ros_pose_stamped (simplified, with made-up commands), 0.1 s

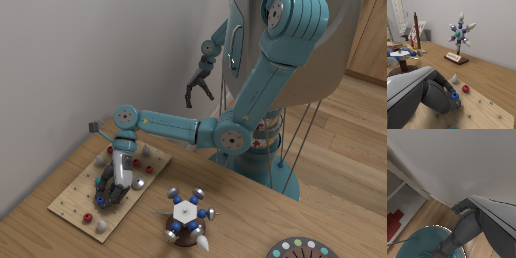R 195 -227 562, -16 77 -61, 78 -28 -56, 96, tips 15 -12 123, 21 106 124, 4 106 125. L 519 353 789, 63 34 -69, 48 -88 0, 7, tips 15 -31 124, 16 -62 125, 6 -43 70. Base. Camera 333 858 1598, -7 -67 -74, -99 10 0
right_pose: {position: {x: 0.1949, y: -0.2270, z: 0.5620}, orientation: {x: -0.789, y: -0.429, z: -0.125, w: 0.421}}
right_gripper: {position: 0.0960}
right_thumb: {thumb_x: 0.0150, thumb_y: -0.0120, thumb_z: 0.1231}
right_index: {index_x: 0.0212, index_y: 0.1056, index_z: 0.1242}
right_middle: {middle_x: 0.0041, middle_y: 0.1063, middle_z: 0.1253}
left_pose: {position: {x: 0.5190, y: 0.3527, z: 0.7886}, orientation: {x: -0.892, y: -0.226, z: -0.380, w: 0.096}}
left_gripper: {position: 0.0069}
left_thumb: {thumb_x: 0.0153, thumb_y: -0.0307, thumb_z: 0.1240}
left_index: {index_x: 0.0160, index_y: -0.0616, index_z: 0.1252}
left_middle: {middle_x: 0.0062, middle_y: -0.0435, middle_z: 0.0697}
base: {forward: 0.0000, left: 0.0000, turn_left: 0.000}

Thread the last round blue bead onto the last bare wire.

left_pose: {position: {x: 0.5190, y: 0.3525, z: 0.7995}, orientation: {x: -0.895, y: -0.223, z: -0.375, w: 0.092}}
left_gripper: {position: 0.0000}
left_thumb: {thumb_x: 0.0164, thumb_y: -0.0425, thumb_z: 0.1211}
left_index: {index_x: 0.0175, index_y: -0.0508, index_z: 0.1222}
left_middle: {middle_x: 0.0062, middle_y: -0.0435, middle_z: 0.0667}
